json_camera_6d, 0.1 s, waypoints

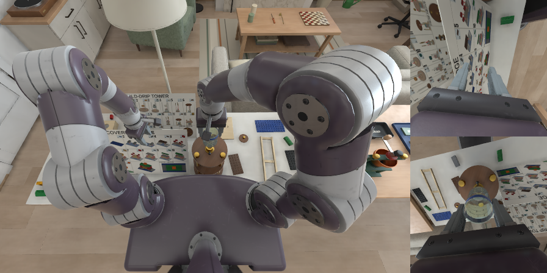R 20 -16 616, 0 47 88, -100 1 0, 59. L -266 6 736, 0 47 88, -20 86 -46, 44. Base. Head 0 62. Camera 1685, 0 -47 -88
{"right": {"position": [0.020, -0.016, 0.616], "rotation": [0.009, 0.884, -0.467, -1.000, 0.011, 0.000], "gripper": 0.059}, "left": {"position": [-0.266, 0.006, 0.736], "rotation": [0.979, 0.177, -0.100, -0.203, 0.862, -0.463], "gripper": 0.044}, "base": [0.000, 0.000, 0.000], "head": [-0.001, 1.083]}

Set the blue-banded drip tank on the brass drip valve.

{"right": {"position": [0.020, -0.008, 0.631], "rotation": [0.008, 0.885, -0.466, -1.000, 0.007, -0.004], "gripper": 0.049}, "left": {"position": [-0.266, 0.007, 0.736], "rotation": [0.978, 0.180, -0.103, -0.207, 0.860, -0.467], "gripper": 0.044}, "base": [-0.001, 0.000, 0.000], "head": [0.002, 1.072]}
